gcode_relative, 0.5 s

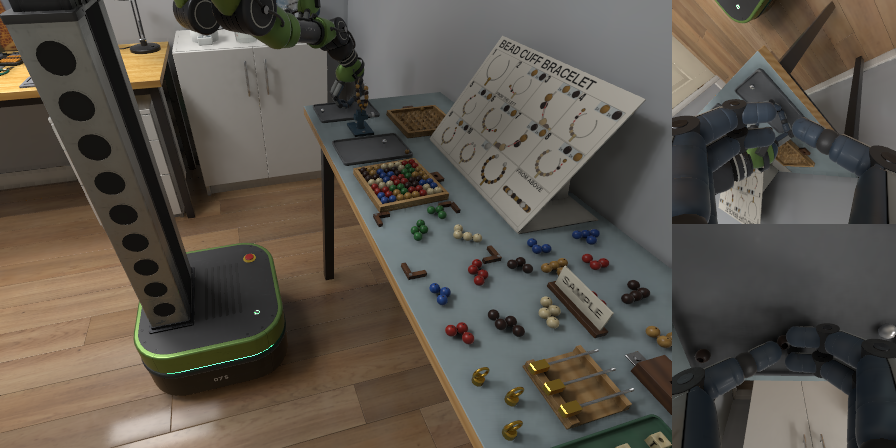R 542 175 809, -5 9 -99, -98 -17 4, 3, tips 0 -11 129, 12 11 131, -12 8 130. L 474 343 961, 0 -50 -87, 71 61 -35, 13, tips 0 15 130, 12 -15 131, -12 -14 131. Base. Camera 190 -990 1308, 20 75 -63, 97 -26 0

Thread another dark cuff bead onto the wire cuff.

T1 G91 G1 X0.3 Y0.6 Z7.6 A0.0 B0.0 C0.0 S1.1
T2 G91 G1 X0.0 Y0.0 Z0.0 A0.0 B0.0 C0.0 S12.2
